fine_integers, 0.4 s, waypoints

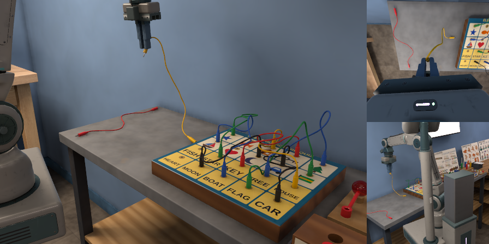R 503 145 1117, 9 3 -100, 34 -94 0, 9. Base. Camera 96 -759 1222, 48 81 -34, 86 -51 0
50278,14503,111673,-30743,-5347,-1480,902,0,0,0

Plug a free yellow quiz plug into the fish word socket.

52356,9082,117970,-27895,-10171,-5327,0,-3,0,4
